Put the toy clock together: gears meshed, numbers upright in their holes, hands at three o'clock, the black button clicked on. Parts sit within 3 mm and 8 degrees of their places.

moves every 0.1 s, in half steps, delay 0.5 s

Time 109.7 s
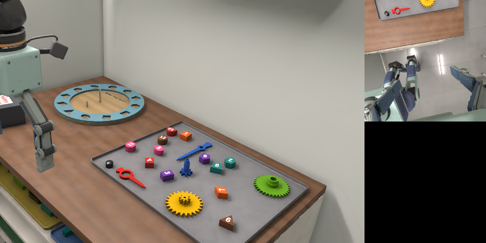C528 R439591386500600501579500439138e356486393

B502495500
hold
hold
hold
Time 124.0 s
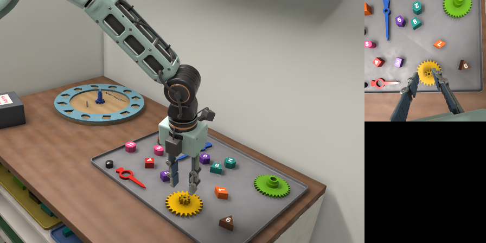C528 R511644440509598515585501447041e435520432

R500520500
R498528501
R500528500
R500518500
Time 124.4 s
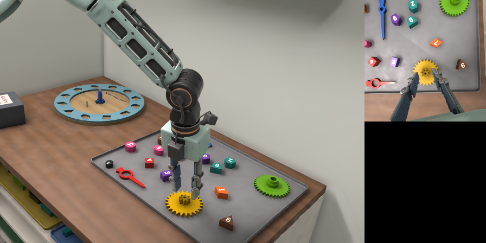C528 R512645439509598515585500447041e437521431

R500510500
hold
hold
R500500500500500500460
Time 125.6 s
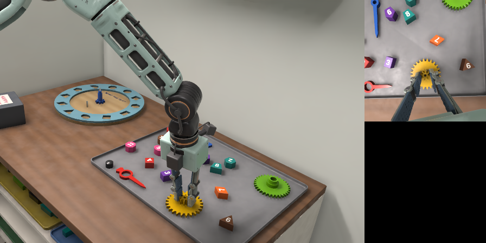C528 R512651439509598515584500446027e439525431

R487466519
R470462540
R457466563500502500500
R447468580498504501500
R444468584
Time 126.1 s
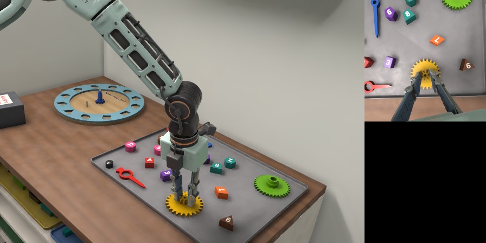C528 R512651439509598515584500446026e439525431

R442472587501502502500e442478541
R440474588501502502500
R442476587500504500500
R440476588
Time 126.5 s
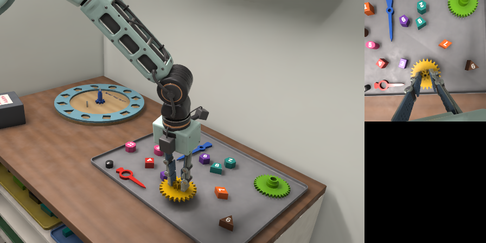C528 R506644448510598515584500446026e432518435

R441478585500502500500
R441478590501502502500
R443480589501502502500
R440482588500504500500
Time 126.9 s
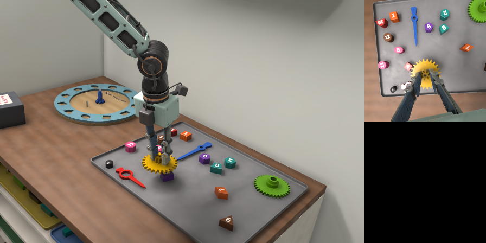C528 R493638466509598515583500444026e419513443

R439484586e449506533
R440484588500502500500e452510534
R441486590e457512531
R439486591502502499500e459514530
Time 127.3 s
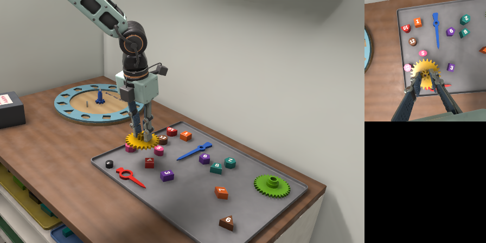C528 R480632486510598514582500442026e407511449

R440490588502504499500e461518530
R441490590e464522530
R441492590501502502500
R440494588501502502500
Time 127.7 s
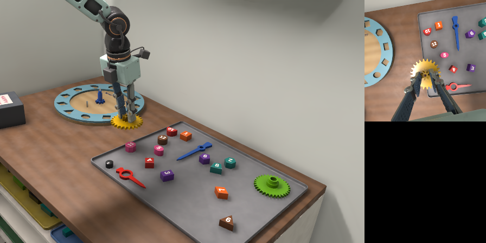C528 R466629505510599513580500440026e396512456

R440496588502504499500
R439500591
R439506591502502499500
R442514587
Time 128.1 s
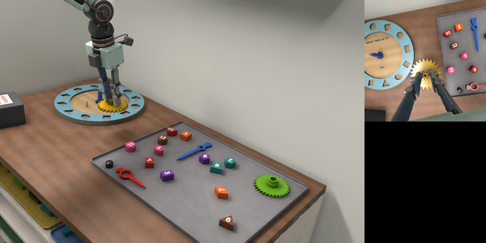C528 R452626525511599513579500439026e387516463

R445522581501502502500
R452532571503502501500
R469540546502502499500e490550525
R482538524e492536517
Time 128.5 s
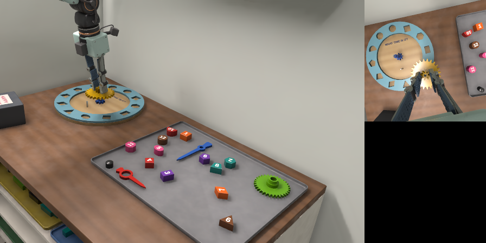C528 R438625544511599513577500437026e381524470

R494522510e499516507
R501506502e501502502
R502498499
hold
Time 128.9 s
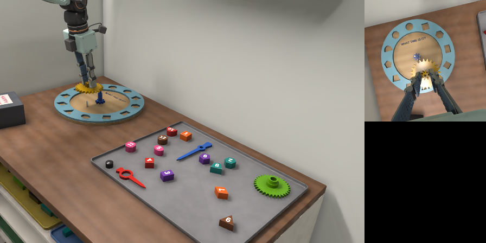C528 R426630562511599513576500435026e379537479

R500504500
R500524500501500502500
R500544500
R500544500
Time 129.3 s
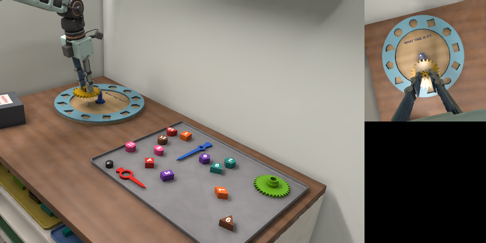C528 R424636565511599513576500435026e378542481

R498530501500500500500
R500522500
R500520500
R500516500
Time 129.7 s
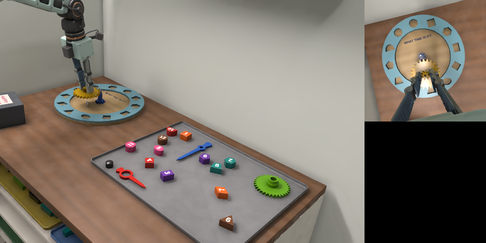C528 R424638565511599513576501435026e378543481

R500514500
R500512500
R498510501
R500506500
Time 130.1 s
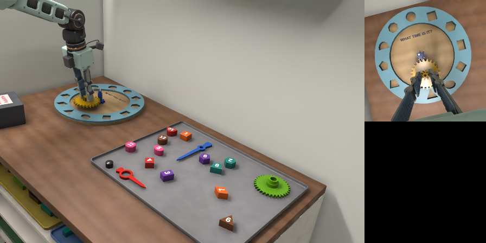C528 R424646565510599513576501435026e379546482

hold
hold
R500502500500500500513
hold
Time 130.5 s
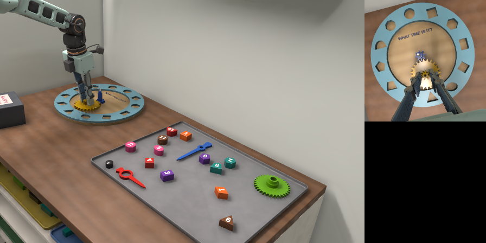C528 R424649565510599513576501435026e379548483

hold
hold
hold
hold
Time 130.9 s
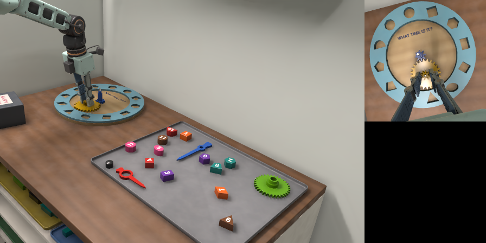C528 R424650565510599513576501435026e379548483

R500488500
R500468500
R515458489
R539460470501502497500
R565470454502506495500
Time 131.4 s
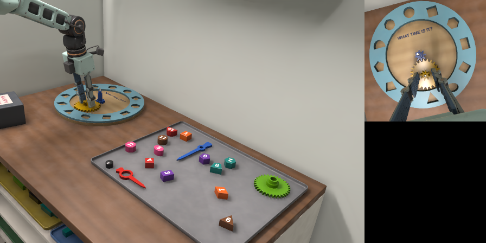C528 R424650565510599513576501435040e379549483

R582480444504506494500e514462482
R588488438504506494504
R589492436504506494500
R589494436502506495500
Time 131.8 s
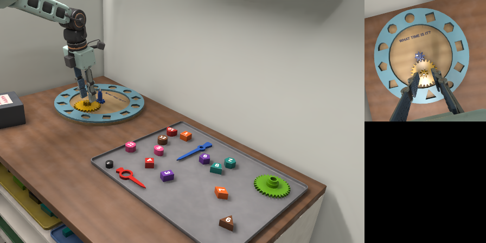C528 R426643564511598514576501435040e379545482

R589496436501508493500
R588496438503508492500
R586496438504506494500
R587496437504506494500e538488482
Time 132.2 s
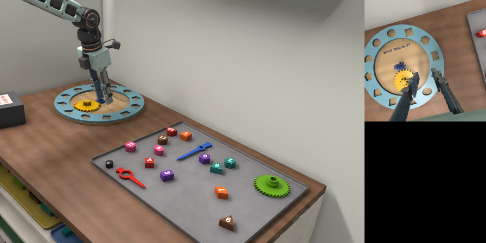C528 R444639551516597516573500431043e382536478

R591498435504506494500
R588498438506506493500
R590500438505506491500
R587500437504506494500
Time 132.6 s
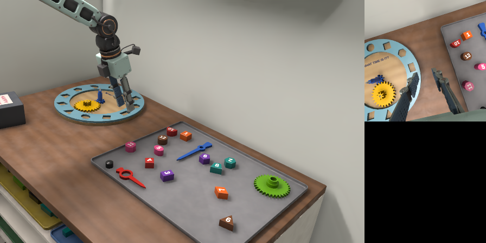C528 R466638536522596518569498427044e393529472

R587500437504506494500
R590498438506508493500
R588500438506506493500e550506474
R589502436504506494500
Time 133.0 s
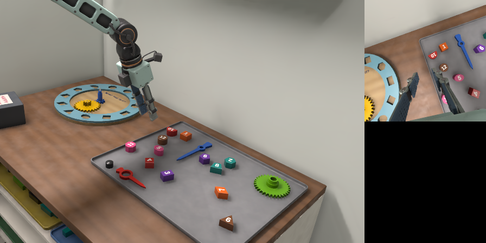C528 R484638524527594520566497425044e400527468

R589502436504506494500
R588502438506506493500
R587502437506506493500
R587502437506506493500
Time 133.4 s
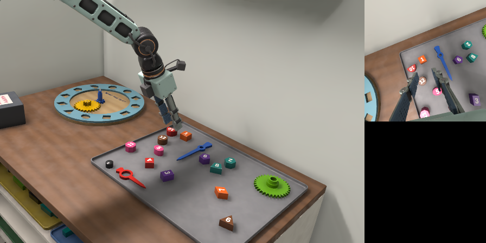C528 R504638510532592522561497421044e412527462

R588504438506506493500
R588504438506506495500
R589506436506506495500
R589506436507506492500e551540458
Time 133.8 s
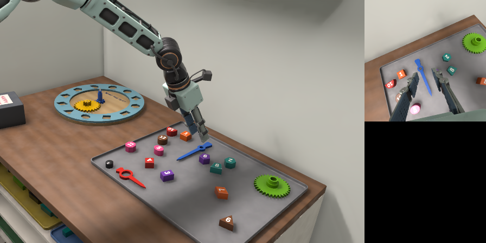C528 R524638496538590523558497418044e425530456

R589506436507506492500
R585508440506504493500
R580510445506504493500
R568512452504504494500
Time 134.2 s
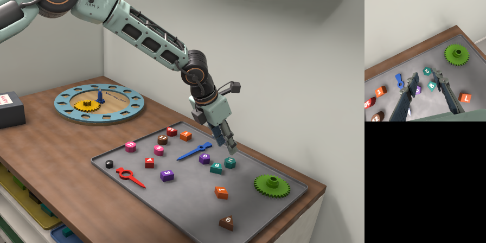C528 R544639483542587525554498416044e437536447

R550514465505504496500
R530512479
hold
hold
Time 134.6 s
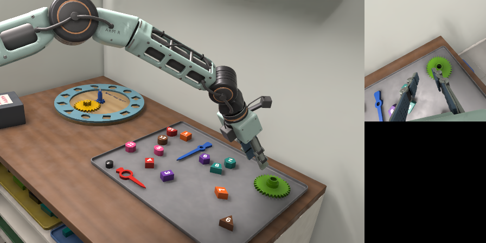C528 R563641469547584527550500414044e449547437

hold
R500500500
R500506500
R501518502499500498500
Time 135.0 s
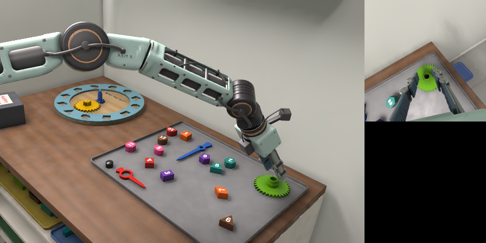C528 R573644462549582528549501413044e456558430

R501526502
R501526502
R502520499
R500518500
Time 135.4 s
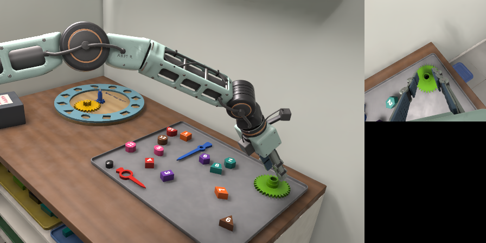C528 R573643463549582528549501413044e456558430

R500512500
R500506500
R500504500
hold
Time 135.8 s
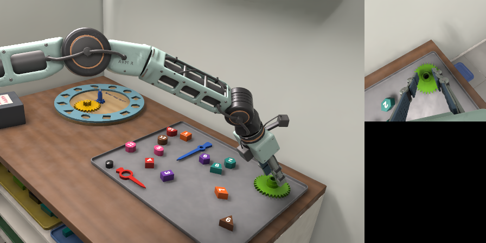C528 R573649463550582528548500413044e456560430

hold
R500500500500500500460
R500500500500500500460
R500500500500500500460
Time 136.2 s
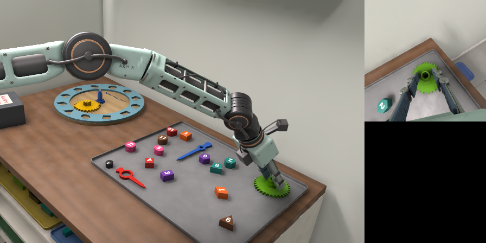C528 R573651463550582528548500413044e457562430

R500500500500500500463
hold
hold
hold
hold
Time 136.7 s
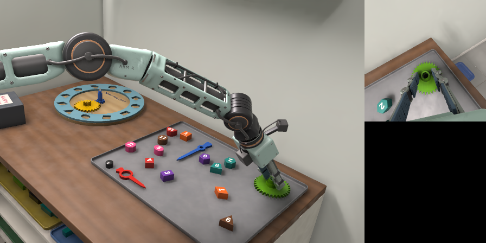C528 R573651463550582528548500413037e457562429

R495484504
R486466513500498500500
R464460530500496500500
R442468545500494500500
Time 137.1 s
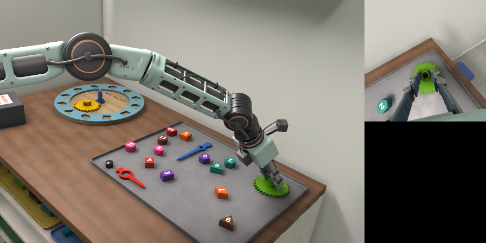C528 R573651463550582528548500413033e457562430

R426472559502490499500
R420474564502490499500e458428529
R421478566500490500500
R419482567500488500500
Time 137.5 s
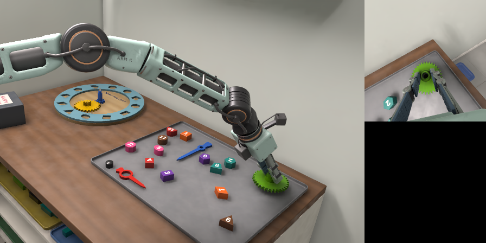C528 R571647465550582529549500413033e456558430

R419484567501488502500
R419484567503490501500
R417484568502490499500
R418486565502488499500
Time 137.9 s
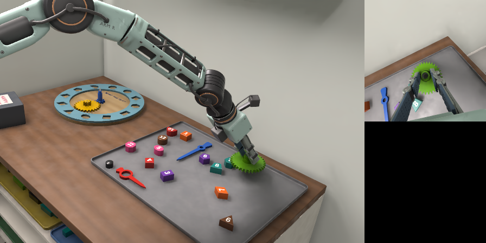C528 R552640479549581533556500417033e445538437

R419488567502488499500
R419488567500488500500
R415488569500490500500
R417488568502490499500
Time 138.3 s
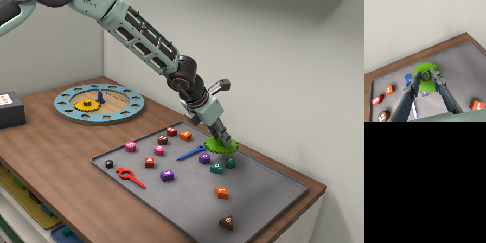C528 R536637492547580537561501421033e439529439

R418490570502488499500
R419490567502488499500
R417490568503490501500
R417492568503490501500
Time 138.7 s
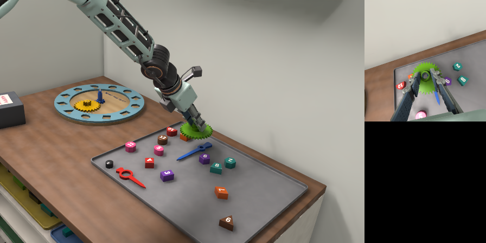C528 R515634508544579542569500427033e429521442

R419492567502488499500
R421492566502488499500
R418492565502488499500
R415492569502490499500
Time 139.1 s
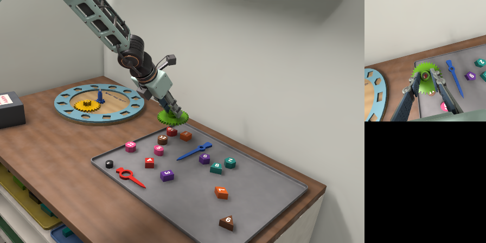C528 R499632522542578546574501433033e423517445

R417492568502490499500
R417494568502490499500
R419496567504488498500
R417496568504488498500
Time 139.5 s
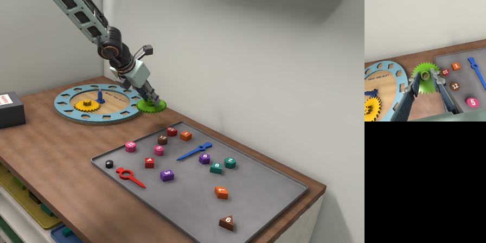C528 R481630536538577551579501439033e414516450

R417496568502490499500
R417496568502490499500e430518540
R422500564502490499500
R430502557504490498500
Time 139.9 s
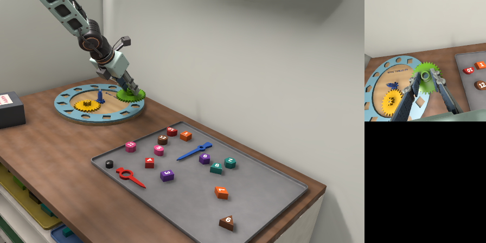C528 R462629551534576555584502446033e403516457

R446506545504492498500
R463508533
R483506515500498500500
hold
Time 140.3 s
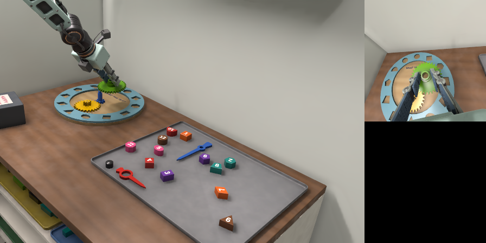C528 R444628565530575559588502453033e390519465

R500498500
hold
R500502500
R500518500
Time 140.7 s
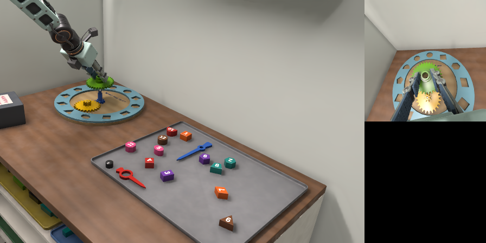C528 R433630574528574561590502457033e382523470

R500536500
R501544502
R502540499
R502526499
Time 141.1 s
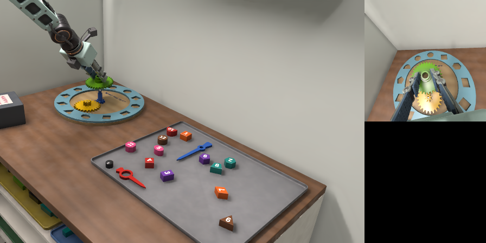C528 R433630574528574561590502457033e381523470

R500514500
R500504504
R503504505498500501500
R503506507493500503500
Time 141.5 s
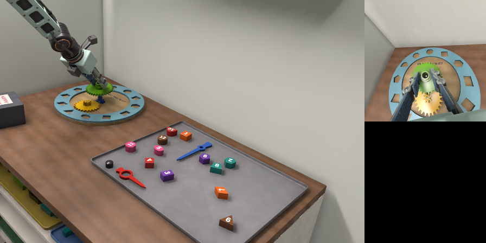C528 R433637574528574561590501457033e386526471

R503504507486500504500
R501504506486500502500
R500504504489500501500e457532520
R500512500
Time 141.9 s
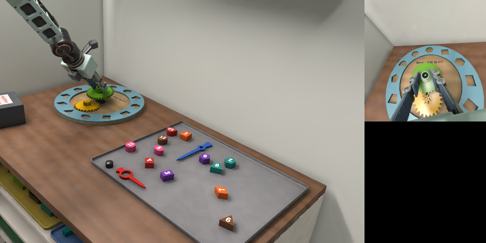C528 R433640575527575561590502457033e389528472

R500518500
R502520499500502500500
R500518500
R500514500
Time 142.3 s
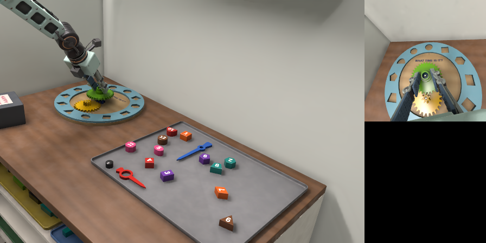C528 R434641576525581553591500458033e378534477

R500512500
hold
hold
hold
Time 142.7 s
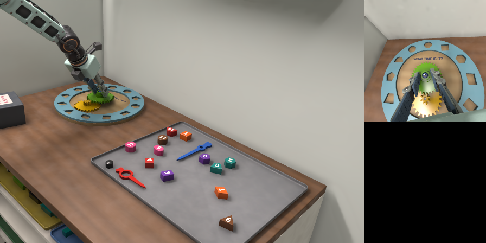C528 R434645576525582552590500457033e376537479

R500502500500500500510
R500502500500500500508
hold
hold
hold
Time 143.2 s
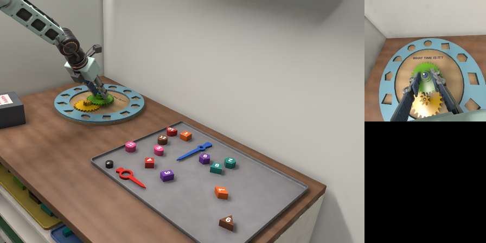C528 R434647576525582552590500457033e376539479

hold
R500478500
R503458496
R510444480497502504500
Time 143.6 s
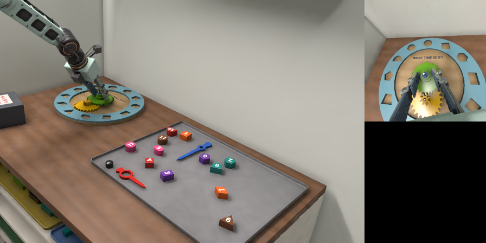C528 R434647576525582552590500457041e376539479

R523444460496506506500
R540456435495510509500
R550476414494514510490
R557490405492514511500e521464475
R555498406492514511500e523472478
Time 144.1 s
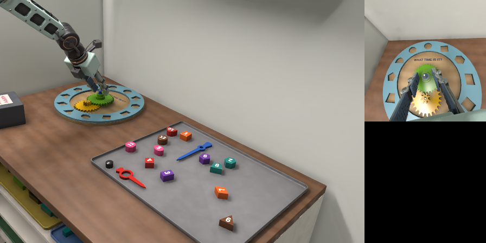C528 R434641575525582552590500457041e375536478

R557500405492516511500
R559502404489516510500
R556504407489516510500
R554508408491516509500
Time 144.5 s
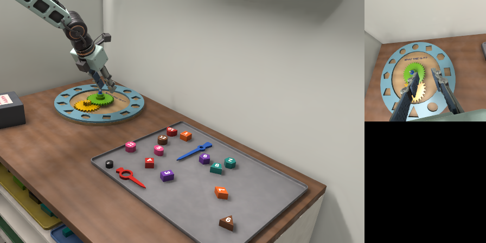C528 R443633559524585547586504449039e378525472

R555508406491516509500
R556508407491516509500e528496489
R556510407491516509500e529500491
R555512406490516507500e531502492
